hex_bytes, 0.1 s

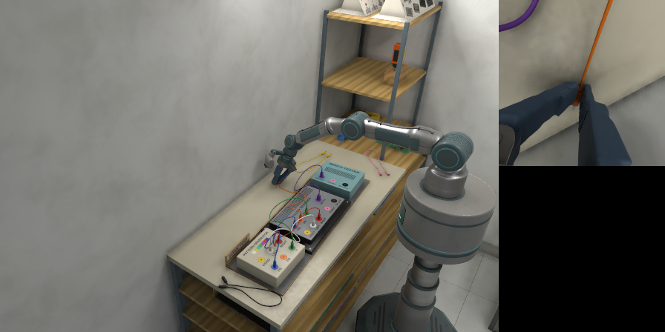R 115 1308 1826, -39 91 -11, -86 -40 -32, 8. Base. Camera 1325, -1 55 83, 100 2 0

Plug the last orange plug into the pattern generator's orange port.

80685B73380C8067D6F06800800800
